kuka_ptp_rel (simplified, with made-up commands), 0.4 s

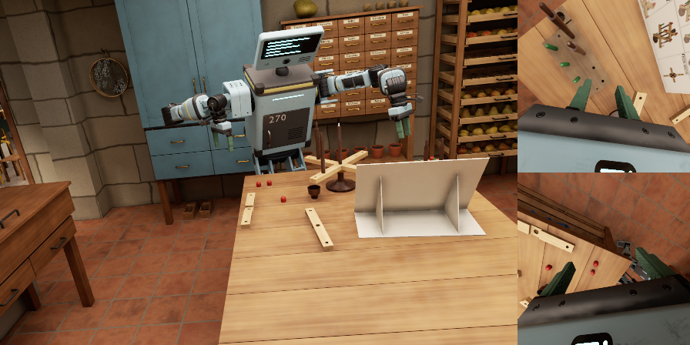R joints 12 87 26 135 99 -102 -65, 313 -394 1027, 0 0 -100, -94 -34 0, 110. L joints 128 34 -106 62 -85 80 -127, 672 321 1042, 22 7 -97, 43 -90 3, 44. Torso joints 436. Base. Camera 2060 -695 1567, -90 23 -36, 29 95 -11

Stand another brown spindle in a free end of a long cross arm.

R: PTP_REL {A1 0.02, A2 -0.20, A3 0.06, A4 -0.02, A5 -0.08, A6 -0.17, A7 -0.07}
L: PTP_REL {A1 -3.12, A2 0.63, A3 -0.46, A4 -11.53, A5 -1.74, A6 -1.39, A7 -3.66}
